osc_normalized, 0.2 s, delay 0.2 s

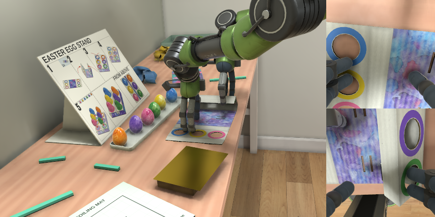R 341 -188 57, 0 13 -99, 0 -99 -13, 64, tips 0 -41 141, 12 40 143, -12 40 143. L 423 -85 19, 1 0 -100, 0 -100 0, 71, tips 0 45 146, 12 -44 147, -12 -43 147. Base. Camera 141 859 462, 34 -86 -37, -94 -33 -9

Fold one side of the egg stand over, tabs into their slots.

[-0.002, 0.044, -0.006, 0.000, 0.000, 0.000, -0.03, 0.000, 0.000, 0.000, 0.000, 0.000, 0.000, 0.000, 0.000, 0.000, 0.000, 0.000, 0.000, 0.000, 0.000, 0.000, -0.13, 0.000, -0.004, -0.006, 0.000, 0.000, 0.000, 0.000, 0.000, 0.000, 0.000, 0.000, 0.000]
